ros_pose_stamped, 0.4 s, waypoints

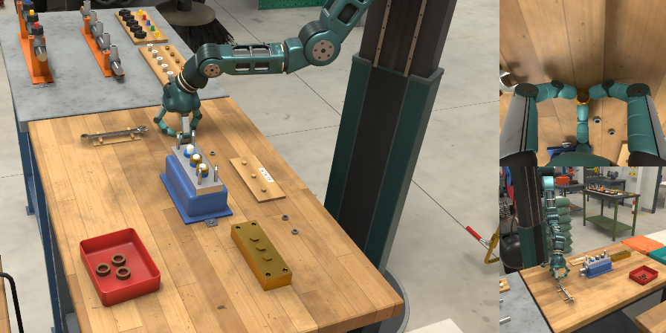R 380 -368 -1, 0 0 -100, -39 92 0, 21, tips 0 -19 135, 16 9 136, -16 9 135. Base. Camera 1417 469 807, -72 -43 -55, -56 82 9
pose: {position: {x: 0.3798, y: -0.3679, z: -0.0012}, orientation: {x: 0.200, y: -0.980, z: 0.000, w: 0.001}}
gripper: {position: 0.0211}
thumb: {thumb_x: 0.0000, thumb_y: -0.0188, thumb_z: 0.1354}
index: {index_x: 0.0164, index_y: 0.0095, index_z: 0.1357}
middle: {middle_x: -0.0163, middle_y: 0.0094, middle_z: 0.1355}
base: {forward: 0.0000, left: 0.0000, turn_left: 0.000}

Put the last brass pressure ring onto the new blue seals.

pose: {position: {x: 0.3799, y: -0.3681, z: 0.0136}, orientation: {x: 0.200, y: -0.980, z: -0.001, w: 0.001}}
gripper: {position: 0.0065}
thumb: {thumb_x: 0.0000, thumb_y: -0.0145, thumb_z: 0.1329}
index: {index_x: 0.0080, index_y: 0.0048, index_z: 0.1304}
middle: {middle_x: -0.0080, middle_y: 0.0048, middle_z: 0.1302}
